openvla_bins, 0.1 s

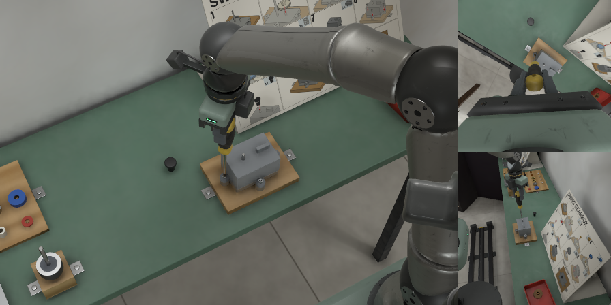R -7 -41 1318, -1 51 86, 38 -80 47, 31. Camera 1331, 1 -50 -86

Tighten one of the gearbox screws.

128 128 128 128 128 128 58
